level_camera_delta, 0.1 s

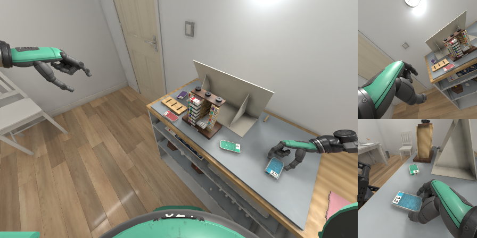R 436 511 216, -46 77 -44, -70 -1 72, 35, tips 15 12 124, 15 81 125, 7 44 74, -10 39 65, -22 39 59. L -338 208 369, 22 94 27, -61 35 -72, 39, tips 15 -10 124, 15 -84 125, 6 -44 74, -10 -40 66, -21 -39 59. Base. Head 0 45. Camera 543, 0 74 68, 100 0 0

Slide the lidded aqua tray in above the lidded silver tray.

R501495501500500500501t500500500i500500500m500500500r500501501l501500500 L500500500t500500500m500500499r500500500l501500499
